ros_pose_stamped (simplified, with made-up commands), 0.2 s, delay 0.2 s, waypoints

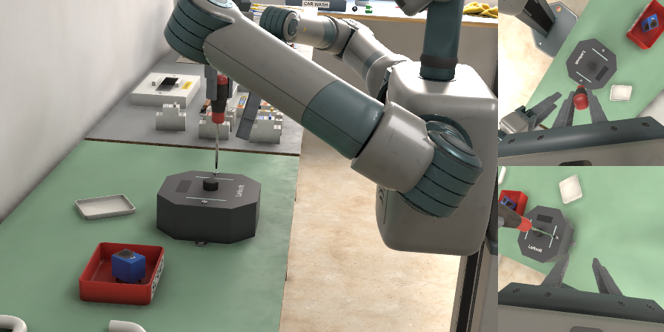R 416 -294 976, 24 33 -91, 15 -94 -31, 58. L 459 -177 1098, 0 0 -100, 73 68 0, 28. Base. Camera 277 1380 1512, 7 -94 -34, -99 -9 5
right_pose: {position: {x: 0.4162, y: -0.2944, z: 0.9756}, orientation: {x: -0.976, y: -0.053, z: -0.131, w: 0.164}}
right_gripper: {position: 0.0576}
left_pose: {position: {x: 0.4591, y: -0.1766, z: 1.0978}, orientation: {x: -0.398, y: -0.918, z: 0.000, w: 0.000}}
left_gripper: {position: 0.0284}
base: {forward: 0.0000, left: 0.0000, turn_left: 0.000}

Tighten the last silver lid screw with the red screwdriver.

right_pose: {position: {x: 0.4169, y: -0.2951, z: 0.9748}, orientation: {x: -0.976, y: -0.055, z: -0.133, w: 0.164}}
left_pose: {position: {x: 0.4609, y: -0.1784, z: 1.0982}, orientation: {x: 0.126, y: -0.992, z: 0.003, w: 0.001}}
left_gripper: {position: 0.0002}
base: {forward: -0.0001, left: -0.0002, turn_left: 0.000}
